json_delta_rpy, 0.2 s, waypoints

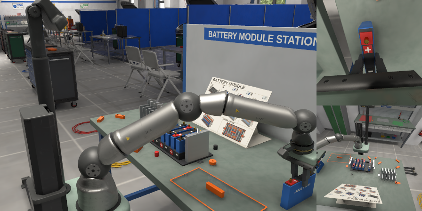R 615 -411 84, 14 0 -99, -1 100 0, 27. Base. Camera -232 -885 634, 49 81 -31, 85 -52 -2

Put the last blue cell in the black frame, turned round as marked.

{"arm": {"position": {"x": -0.6, "y": 3.9, "z": 24.8}, "rotation": {"roll": 0.0, "pitch": 0.0, "yaw": 1.3}, "grip": 0.15}}
